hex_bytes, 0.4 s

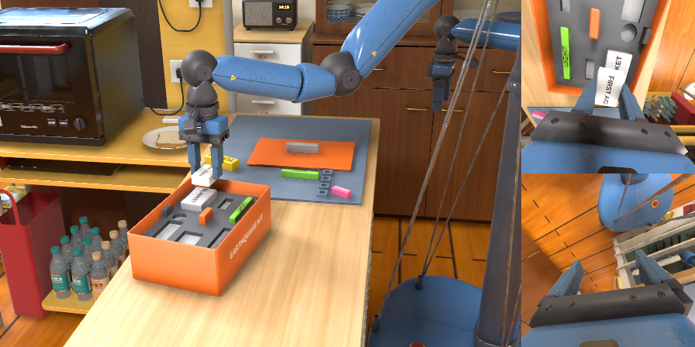R 533 627 1860, 0 100 0, -44 0 -90, 94. L -132 560 1243, 0 100 0, -93 0 37, 41. Base. Camera 707, -1 42 91, 100 3 0

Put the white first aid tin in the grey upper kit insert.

8008008008008008000008037FC802800800800AB7737ACE812
